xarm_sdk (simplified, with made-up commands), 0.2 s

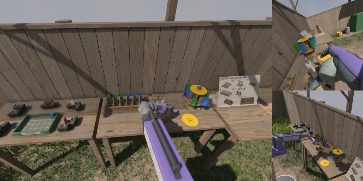R 663 -151 204, 74 -36 -56, -43 -90 2, 93, tips 15 -8 122, 24 102 120, 6 101 123, -9 31 78, -18 32 70. Base. Camera 41 158 875, 77 -12 -63, -15 -99 0
arm.set_servo_cartesian([663.3, -151.3, 203.6, 178.2, -55.6, -23.8])
arm.set_gripper_position(850)
arm.move_thumb(15.2, -7.7, 122.1)
arm.move_index(24.0, 101.7, 119.7)
arm.move_middle(6.1, 100.8, 122.9)
arm.move_ring(-9.1, 31.2, 78.4)
arm.move_little(-18.5, 32.2, 70.1)
base.move(0.0, 0.0, 0.0)

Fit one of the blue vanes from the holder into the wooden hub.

arm.set_servo_cartesian([668.9, -154.8, 221.5, 164.5, -51.6, -8.8])
arm.set_gripper_position(700)
arm.move_thumb(15.2, 2.3, 122.1)
arm.move_index(24.0, 91.7, 122.7)
arm.move_middle(6.1, 89.8, 122.9)
arm.move_ring(-9.2, 31.2, 78.2)
arm.move_little(-18.3, 31.9, 70.8)
base.move(0.1, -0.2, 0.0)
